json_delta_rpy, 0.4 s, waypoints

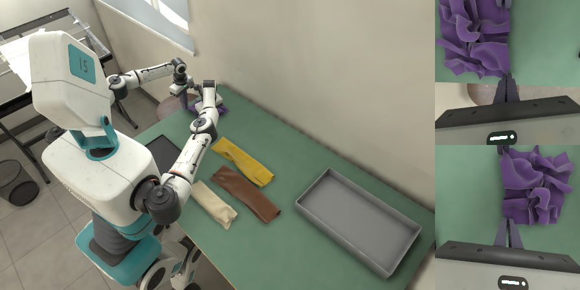R 616 41 15, 6 16 -98, 94 -35 0, 7. L 642 215 33, 2 7 -100, -100 4 -1, 2. Base. Camera -154 -631 1025, 50 41 -76, 56 -82 -7

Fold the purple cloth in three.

{"right": {"position": {"x": -0.1, "y": -0.1, "z": -2.0}, "rotation": {"roll": -0.1, "pitch": 0.1, "yaw": -0.1}, "grip": 0.03}, "left": {"position": {"x": 0.2, "y": 0.0, "z": -0.4}, "grip": 0.03}, "base": {"forward": 0.2, "left": 0.0, "turn_left": 0.0}}
